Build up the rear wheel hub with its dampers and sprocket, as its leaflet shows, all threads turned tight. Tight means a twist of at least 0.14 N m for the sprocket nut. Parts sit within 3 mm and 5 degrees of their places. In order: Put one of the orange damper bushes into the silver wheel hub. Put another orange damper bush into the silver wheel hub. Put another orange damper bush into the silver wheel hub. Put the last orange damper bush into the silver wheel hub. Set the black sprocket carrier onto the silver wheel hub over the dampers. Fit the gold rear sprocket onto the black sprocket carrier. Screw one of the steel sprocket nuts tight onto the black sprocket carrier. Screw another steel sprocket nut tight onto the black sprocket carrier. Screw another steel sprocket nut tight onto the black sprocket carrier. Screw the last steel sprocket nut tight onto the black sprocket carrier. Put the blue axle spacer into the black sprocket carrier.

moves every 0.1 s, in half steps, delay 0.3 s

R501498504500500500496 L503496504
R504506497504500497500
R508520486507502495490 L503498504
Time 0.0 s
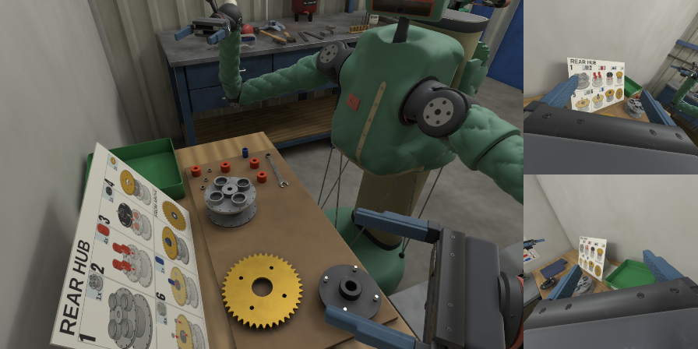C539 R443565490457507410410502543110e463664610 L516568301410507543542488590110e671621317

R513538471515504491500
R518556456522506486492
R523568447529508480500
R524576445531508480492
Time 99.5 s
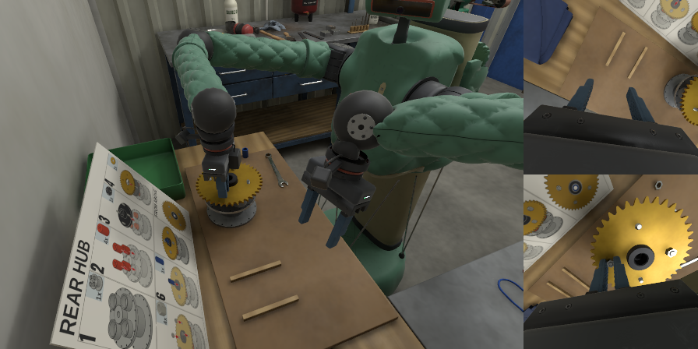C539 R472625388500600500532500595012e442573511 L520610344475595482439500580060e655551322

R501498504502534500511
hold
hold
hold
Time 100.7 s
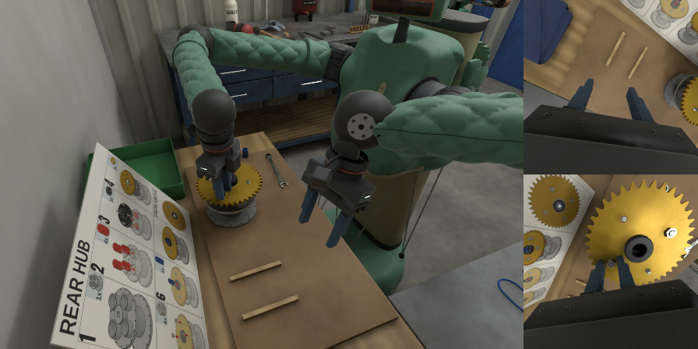C539 R471625388500600500525500597023e442574511 L520610344475595482440500580060e655551322

R502498502498384500500
R501498504500382500500
R500496502500384500500
R500496502500384500500
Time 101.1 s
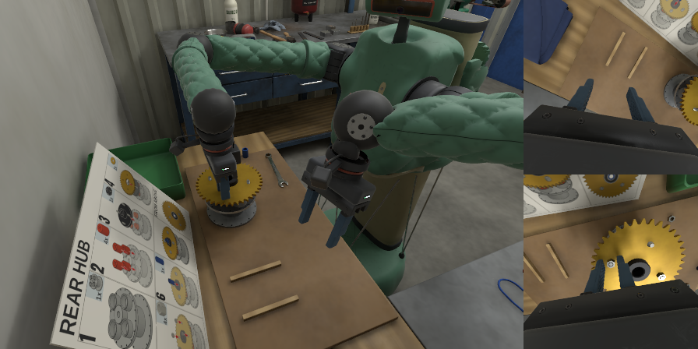C539 R472625388500600500445500583023e441579510 L520610344475595482440500580060e655551322

R501498504500384500500
R501498504500382500500e501516492
R501498504498382500500
R500496502498382500500
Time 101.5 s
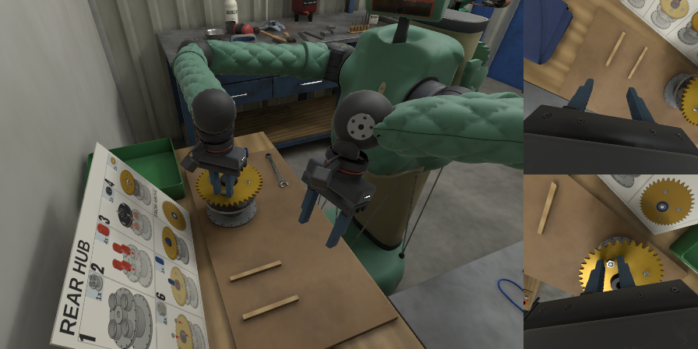C539 R471625388500600500401500516023e441583510 L520610344475595482440500580060e655551322

R502496502500384500500
R502496502500382500500
R503498504500382500500
R501498504500384500500
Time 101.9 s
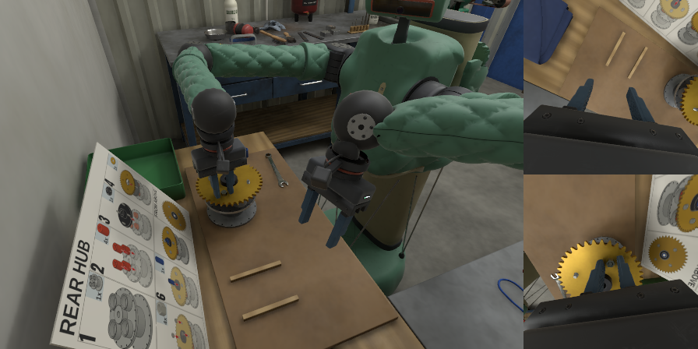C539 R471625388500600500422500438023e441586509 L520610344475595481439500580060e655551322

R500496502500384500500
R500496502500382500500
R501498504500384500500
R501498504500382500500
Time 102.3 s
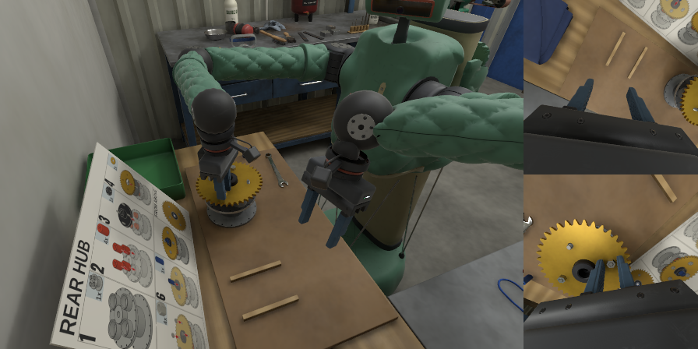C539 R472625388500600500494500400023e440589509 L520610344475595482439500580060e655551322

R500496502500382500500
R500496502500396500477
R501498504500438500500
R501498504
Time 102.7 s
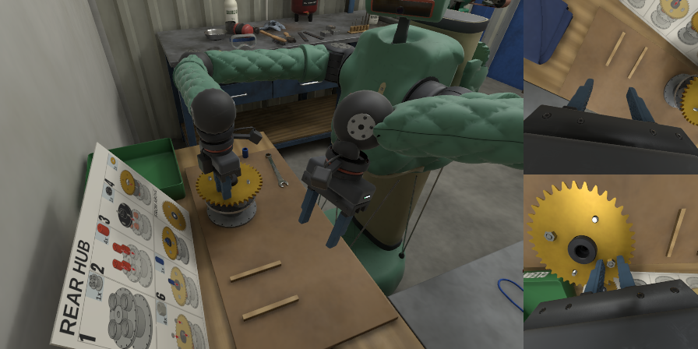C539 R471625388500600500570500428023e440592508 L520610344475595481439500580060e655551322

hold
hold
hold
hold
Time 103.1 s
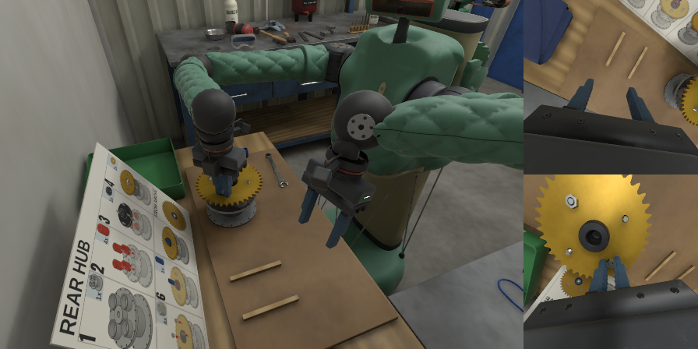C539 R472625388500600500591500459012e440593508 L520610344475595481439500580060e655551322

hold
R500496502500544500505
R500496502500588500500
R501498504500610500500e503490493
R501498504500610502500
R501498504500614502500
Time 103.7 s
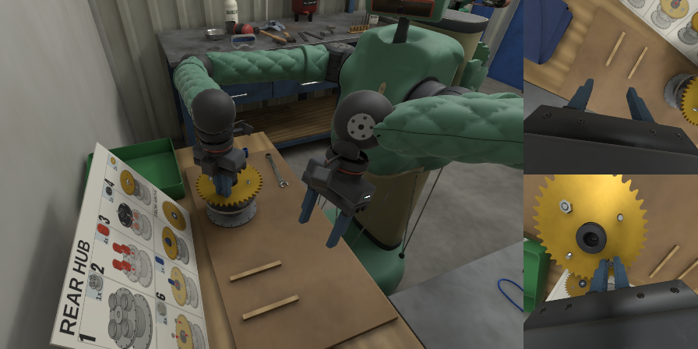C539 R471625388501600500575500434012e440592508 L520610344475595481440500580060e655551322

R500498502500614500500
R500498502500610500500
R500498502500610500500
R500498502500610500500
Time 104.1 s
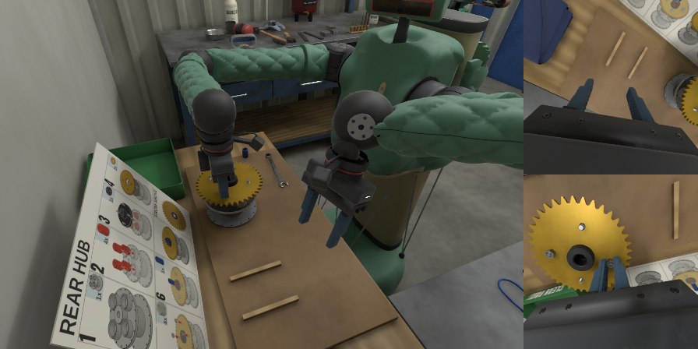C539 R471625388500600500506500400012e440589509 L520610344475595482439500580060e655551322

R500498502500610500500
R500498502500614500500
R500498502500612502500
R500498502500610502500e505484493
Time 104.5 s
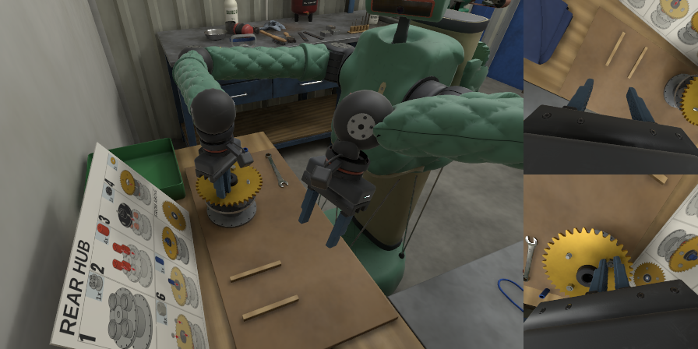C539 R471625388500600500434500425012e440587509 L520610344475595481440500580060e655551322

R500498502500610502500
R500498502500612500500
R500498502500610500500
R500498502498614502500
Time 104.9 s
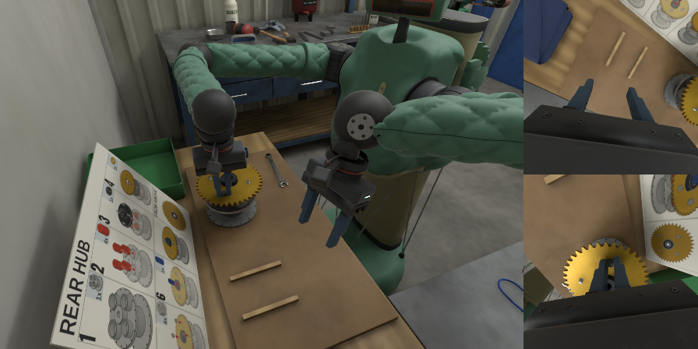C539 R472625388500600500400500495012e441583510 L520610344475595482440500580060e655551322

R500498502500612502500
R500498502500612500500
R500498502500610500500
R500498502500612502500
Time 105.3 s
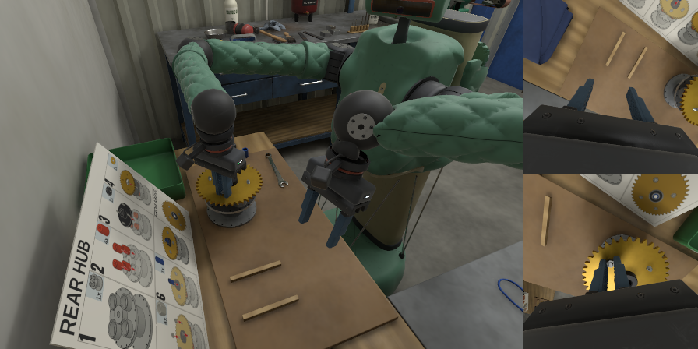C539 R472625388500600500427500568012e441580510 L520610344475595481439500580060e655551322

R501498504500612502500
R501498504500610500500e507478493
R501498504500606500500
R501498504500568500500
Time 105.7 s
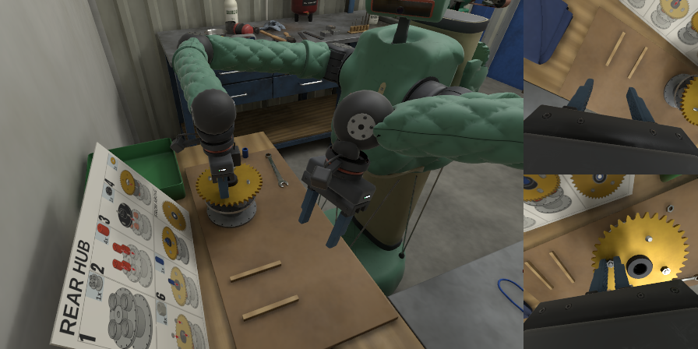C539 R472625388500600500495500600012e442577510 L520610344475595481439500580060e655551322

R502498502500530500505
hold
hold
hold
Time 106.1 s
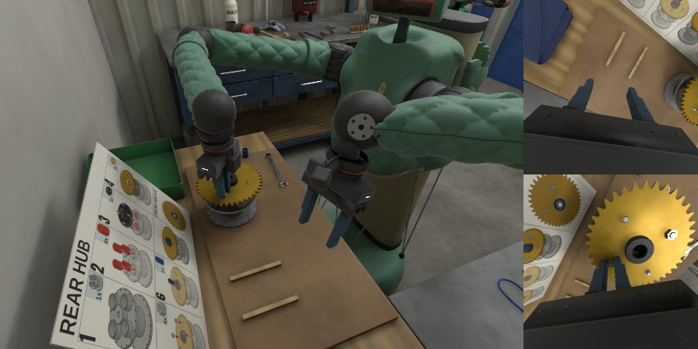C539 R471625388500600500543500590013e443573511 L520610344475595482439500580060e655551322

hold
R501496504500500500510
R501496504500500500509
hold
hold
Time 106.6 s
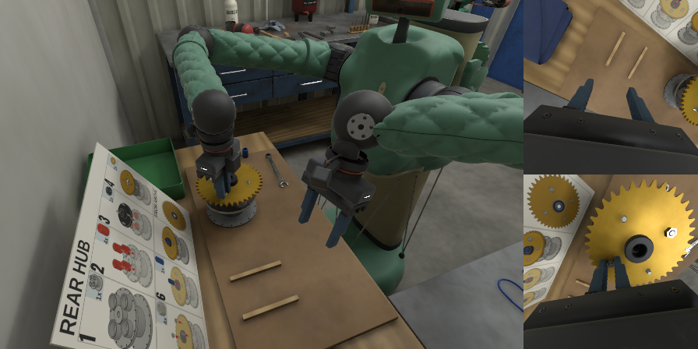C539 R471625388500600500544500590023e443573511 L520610344475595481440500580060e655551322

R501490504
R499476504500496500500
R493470516500478500500
R482476534500448500500
R469484552500422500500
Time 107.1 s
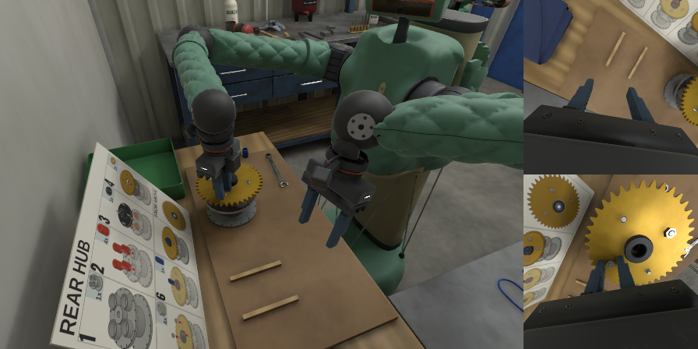C539 R471624388500600500544500590022e443572511 L520610344475595481439500580060e655551322

R459488564500410500500
R456490569500404500500
R454492573500402500500
R456492573500400500500
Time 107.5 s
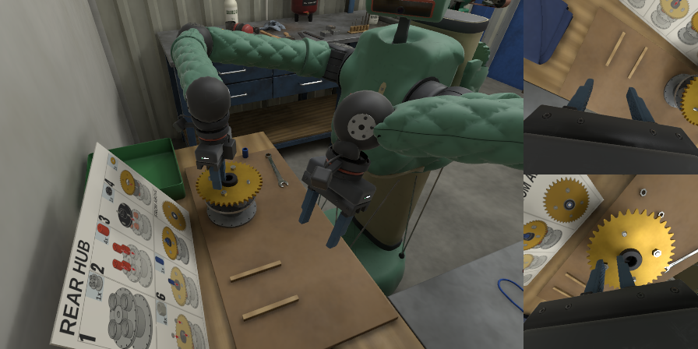C539 R467620395500600500505500600022e440574520 L520610344475595482440500580060e655551322

R454490571500400500500
R458492569500402500500
R458496569500398500500
R467512555500400500500e492530546
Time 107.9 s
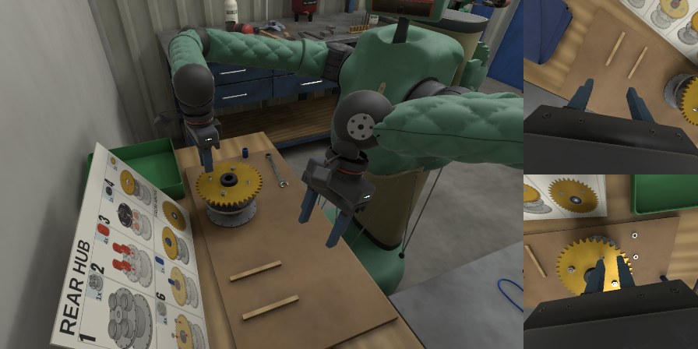C539 R457619409500600500440500580022e436579535 L520610344475595482439500580060e655551322

R475532541500400500500e494534532
R486554523500402500500
R494572511500398500500
R501578504500400500500
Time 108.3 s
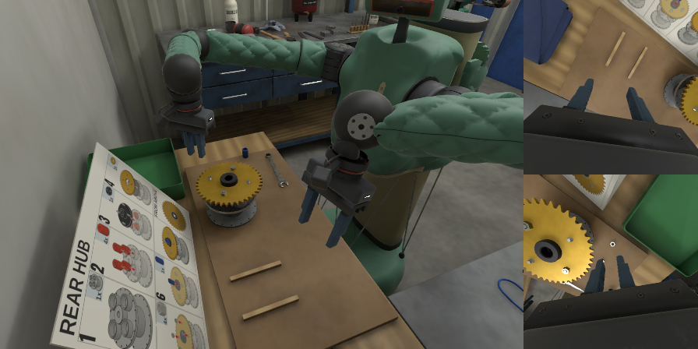C539 R449620421500600500402500521022e434584546 L520610344475595481440500580060e656551322

R502580502500402500500
R502568502500420500500
R501550504500450500500
R501528504500476500500
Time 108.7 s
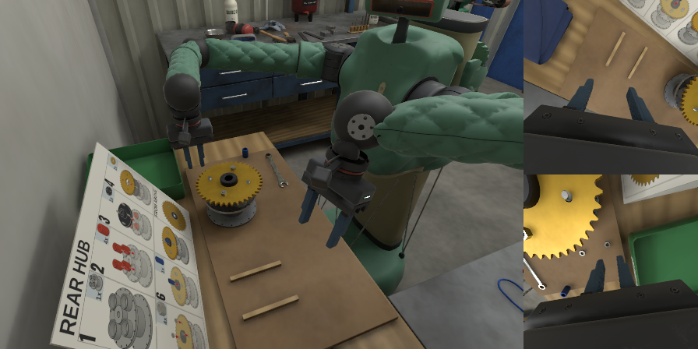C539 R448635423500600500412500452022e433595548 L520610344475595482439500580060e655551322

R501510504500492500500
R502500502
hold
hold
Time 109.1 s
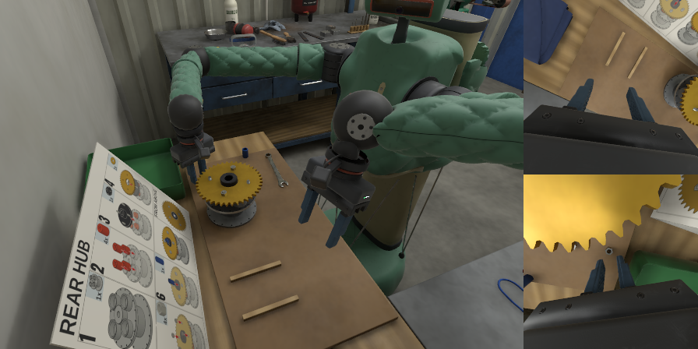C539 R448645423500600500432500426022e433600548 L520610344475595481440500580060e656551322

hold
R509506494
R516518489
R514526489
R508526497e500510490
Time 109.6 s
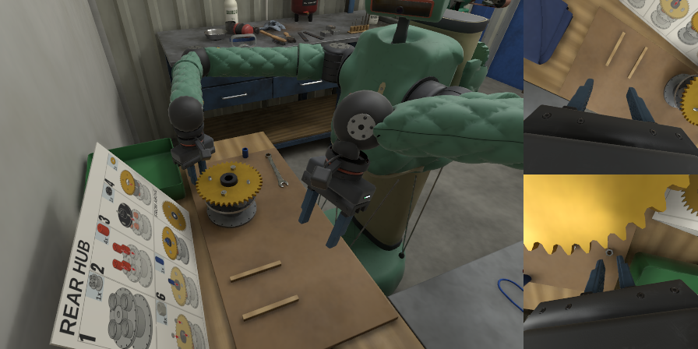C539 R448645423500600500432500426022e433600548 L520610344475595482440500580060e656551322

R502516502e499510494
Re501508494
hold
R501498504500500500478
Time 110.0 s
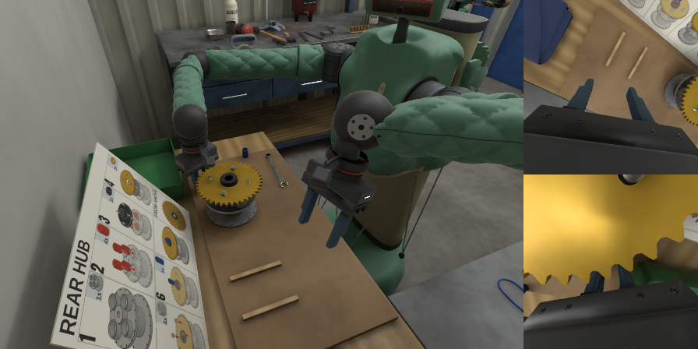C539 R450651421500600500433500426022e433602546 L520610344476595482440500580060e655551322

R500496502
hold
hold
hold
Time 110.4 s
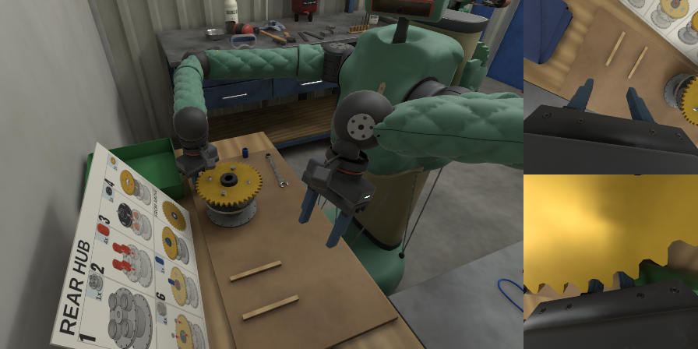C539 R450651421500600500433500426012e433602546 L520610344475595482440500580060e655551322

hold
R500480502
R500458502
R500426502
R502404502
R507394495500494500500
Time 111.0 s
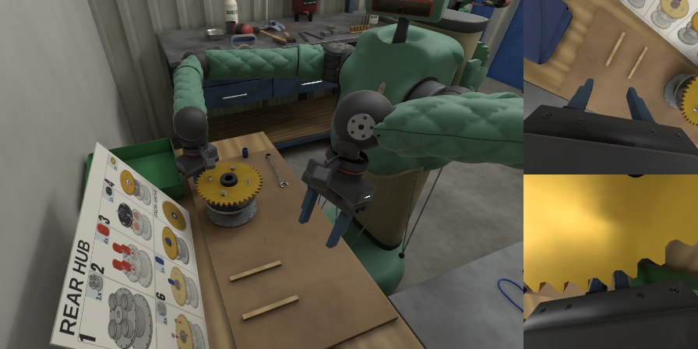C539 R450649421500600500432500426012e433600546 L520610344476595482440500580060e655551322

R513400481500484500500
R525424459500450500500
R537448436500416500500e510480419
R544468427500398500500e512490410
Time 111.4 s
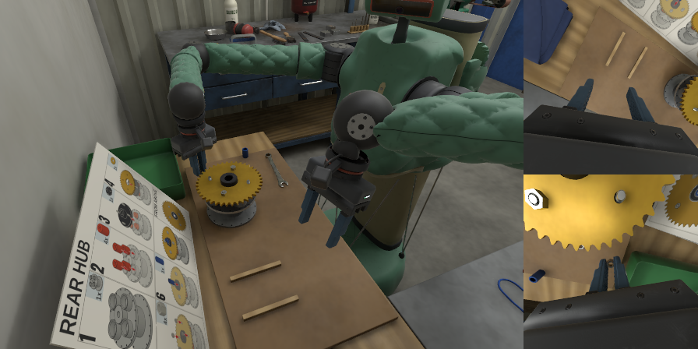C539 R451630420500600500435500424012e434591543 L520610344475595481439500580060e656551322

R542476431498402500500
R528492454498438500500
R516504477498472500500
R507506493
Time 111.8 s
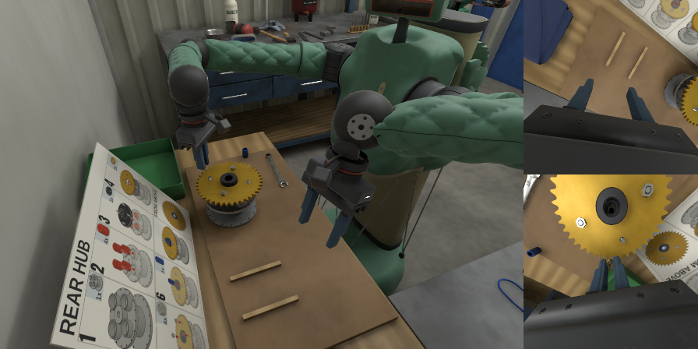C539 R458621407500600501487501401012e436587528 L520610344476595482439500580060e655551322

hold
hold
hold
hold
